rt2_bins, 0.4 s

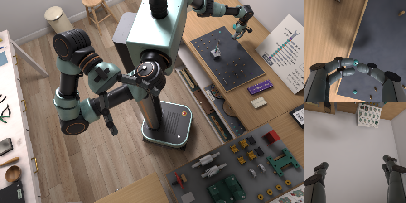R 104 -430 1647, 79 -46 -39, 52 85 5, 126, tips 0 -75 146, 12 74 147, -12 74 147. L 442 556 879, 0 0 -100, -55 -83 0, 4, tips 0 12 129, 12 -11 130, -12 -8 130. Base. Camera 262 -595 2130, -22 37 -90, 96 26 -12

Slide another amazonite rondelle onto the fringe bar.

0 127 128 128 128 128 128 0 128 128 128 128 128 128 128 128 128 105 101 167 129 128 147 250 128 128 128 128 128 128 128 128 128 128 128 128
